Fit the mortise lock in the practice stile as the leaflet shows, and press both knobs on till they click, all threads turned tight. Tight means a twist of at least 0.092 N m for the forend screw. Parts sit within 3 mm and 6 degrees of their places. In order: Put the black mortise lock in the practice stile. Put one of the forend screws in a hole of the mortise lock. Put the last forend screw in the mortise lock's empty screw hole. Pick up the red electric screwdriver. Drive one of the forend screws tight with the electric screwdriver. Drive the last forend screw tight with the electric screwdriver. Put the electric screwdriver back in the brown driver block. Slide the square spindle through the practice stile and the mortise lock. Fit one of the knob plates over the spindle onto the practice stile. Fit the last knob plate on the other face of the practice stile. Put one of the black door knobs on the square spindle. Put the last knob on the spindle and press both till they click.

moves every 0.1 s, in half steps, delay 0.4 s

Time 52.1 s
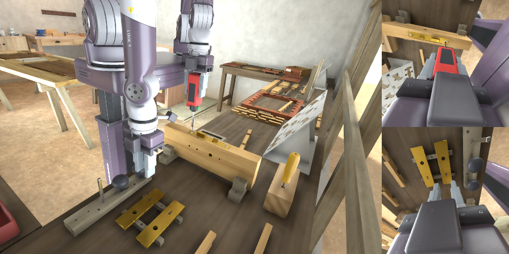C528 R476594356500600499418501557028e470467364 L508555415500600499418500557046e505433440

hold
hold
hold
hold
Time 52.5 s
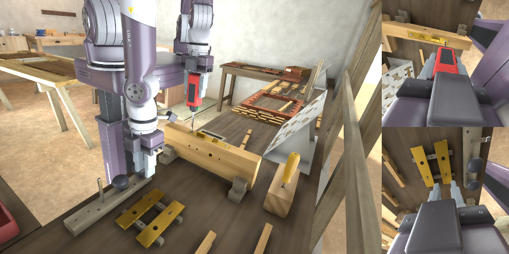C528 R476594356500600499418501557028e470467364 L508556415500600500418500557046e505433439

hold
hold
hold
hold
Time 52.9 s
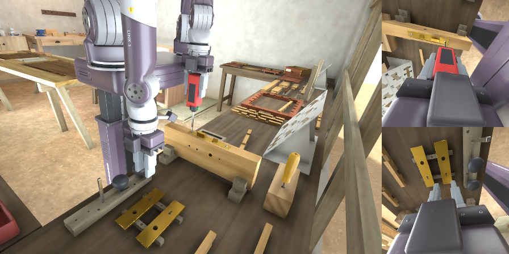C528 R476594356500600499418501557028e470467364 L508556415500600499417500556046e505433439

hold
L500504504502498501500
L500498504502494501500
L500480504502494501500
L504458502
L525446494
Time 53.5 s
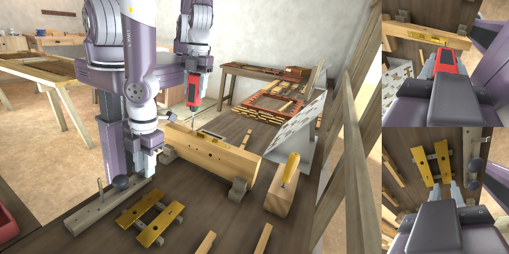C528 R476594356500600499418501557028e470467364 L508556415500600499417500556046e505433439

L551448484
L581460474
L599476467
L609496465499502497500
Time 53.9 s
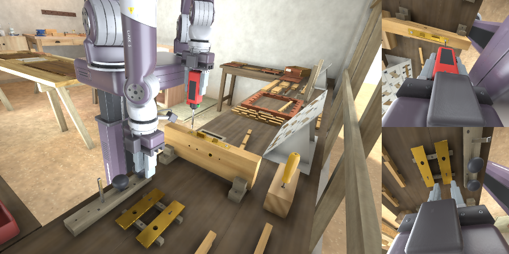C528 R476594356500600499418500557028e470467364 L508552415500600500415500553046e504431444

L609514465
L606528466499502497500
L604536467
L602540466
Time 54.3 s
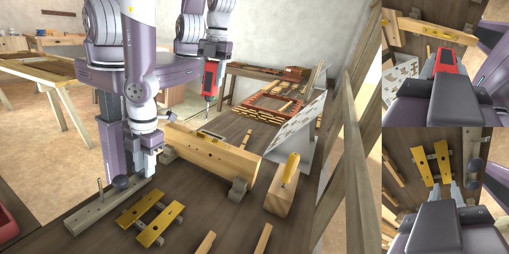C528 R476594356500600499418501557028e470467364 L523544410498600500415499553046e510430447

L602540466499502497500
L602540466
L603540468
L601540468499500497500
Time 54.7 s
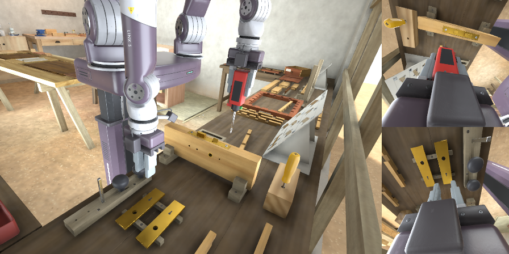C528 R476594356500600499418501557028e470467364 L545549402498600500416499554046e523436438

L601540468
L598538469499502497500
L591536470
L573528476
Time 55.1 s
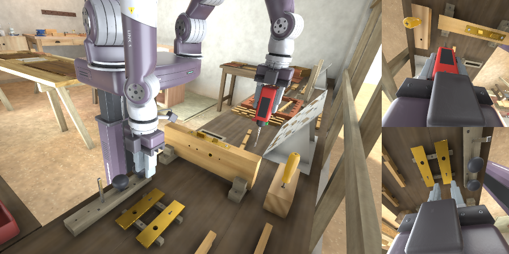C528 R476594356500600499418501557028e470467364 L566558395498600500417498555046e537448430

L550518483499500497500
L525506494
hold
hold
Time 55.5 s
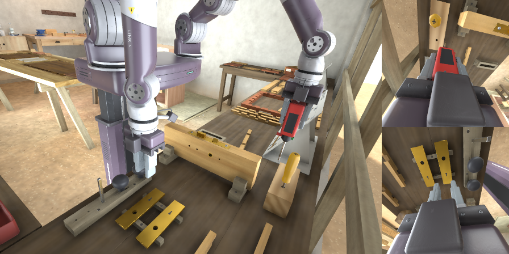C528 R476594356500600499418501557028e470467364 L586567388498600501417498556046e549463425

hold
hold
L502512501
L504524500498500499500
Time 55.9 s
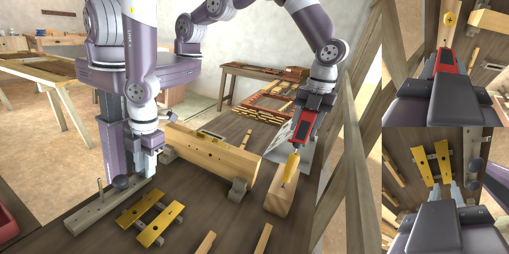C528 R476594356500600499418500557028e470467365 L593570386499600500417499556046e553469423

L504530502
L501528503
L499536502
L497546503
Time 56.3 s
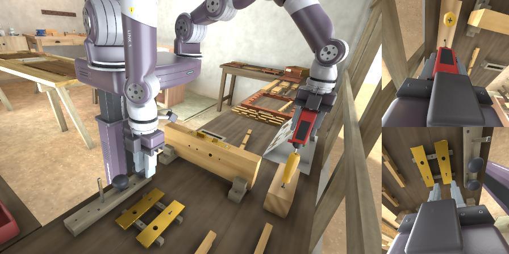C528 R476594356500600499418500557028e470467364 L593571386499600500417499556046e553470423

L496558503
L498580504
L508502497500500500500
L517446492
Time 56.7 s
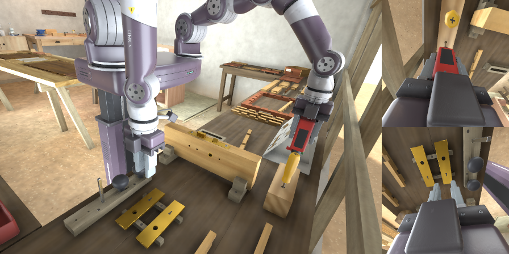C528 R476594356500600499418501557028e470467364 L594578386499600500417500556046e555475422

hold
hold
L494492504500500500500
hold
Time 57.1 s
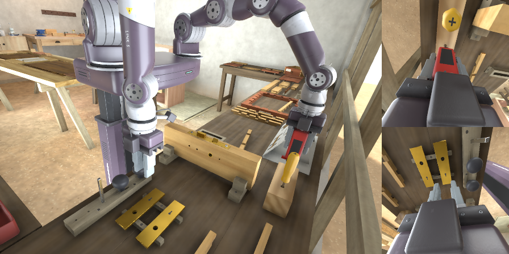C528 R476594356500600499418500557028e470467364 L593584386499600501417499555046e556480421

L499502502
L499506502
L497508503
L496506505
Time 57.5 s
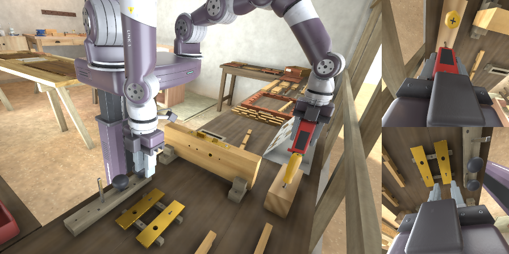C528 R476594356500600499418501557028e470467365 L594578385501600500417501555046e555476422

L496506505
L497508503
L497510503
L497510503
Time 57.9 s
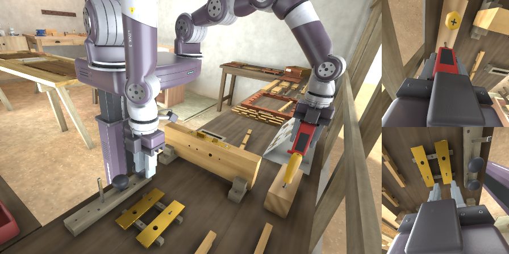C528 R476594356500600499418500557028e470467364 L595580385500600500417500555046e555477421

L497510503
L497508503
L496508505
L496508505
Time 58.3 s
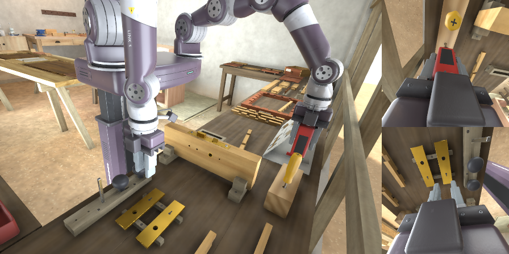C528 R476594356500600499418500557028e470467364 L595582385501600500417501555046e556479421

L496510505
L497510503
L497510503
L496508505
